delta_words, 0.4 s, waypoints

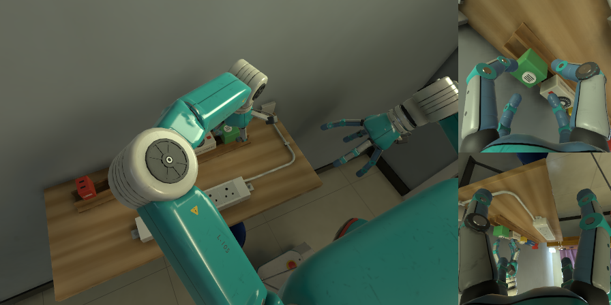R 295 564 359, -61 79 -6, -49 -43 -76, 126, tips 0 -73 123, 72 0 123, 0 72 123, -72 0 123. L 23 606 456, -9 98 19, 45 21 -87, 61, tips 0 37 123, 37 0 123, 0 -37 123, -37 0 123. Base. Camera 1551, 2 85 52, 100 -2 0

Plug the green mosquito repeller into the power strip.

R right 0m500500500 L left 5 down 34 away 21 tipaway 0 open 1t500500500i500500500m500500500r500500500 B500500500
